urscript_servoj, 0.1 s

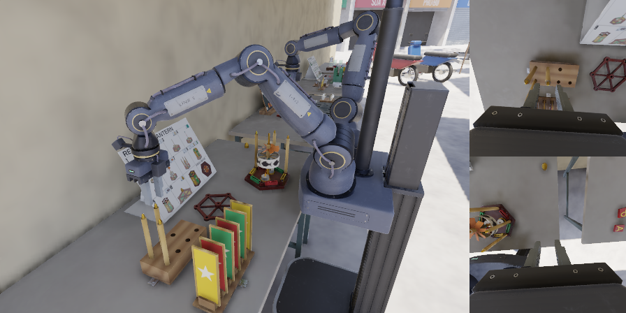R joints 14 -4 2 106 -21 74 -7, 340 -350 1148, 0 -1 -100, 0 -100 1, 28. L joints 4 41 -53 65 19 72 -50, 481 527 1048, 0 0 -100, -2 -100 0, 32. Torso joints 585. Base. Camera 8 988 1460, 40 -81 -43, -90 -43 -2
servoj([0.2380, -0.0640, 0.0311, 1.8446, -0.3583, 1.2995, -0.1221]) # right
rq_move(191) # right
servoj([0.0757, 0.7196, -0.9246, 1.1397, 0.3274, 1.2514, -0.8652]) # left
rq_move(181) # left
set_torso([0.585])
set_base([0.000, 0.000, 0.0000])

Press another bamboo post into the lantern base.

servoj([0.0737, 0.7185, -0.9252, 1.1422, 0.3266, 1.2503, -0.8647]) # left
set_base([0.000, 0.000, 0.0003])
